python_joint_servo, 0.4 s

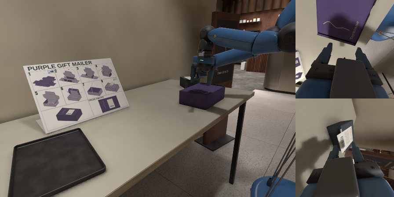R joints -7 24 48 -65 -53 0, 673 -310 105, 55 -67 -50, 32 -38 87, 44. L joints -20 20 82 -2 -97 -78, 550 50 145, 9 1 -100, -99 14 -8, 76. Torso joints 781. Base. Camera 349 908 335, 49 -82 -31, -86 -50 -3
right.servo_j([-0.115, 0.419, 0.845, -1.141, -0.926, -0.004])
right.gripper.move(0.044)
left.servo_j([-0.357, 0.357, 1.423, -0.038, -1.701, -1.359])
left.gripper.move(0.076)
torso.move(0.781)
base.move(0.000, 0.000, 0.000)

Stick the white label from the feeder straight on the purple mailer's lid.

right.servo_j([-0.077, 0.488, 0.691, -1.197, -0.853, 0.072])
right.gripper.move(0.004)
left.servo_j([-0.357, 0.358, 1.422, -0.038, -1.701, -1.359])
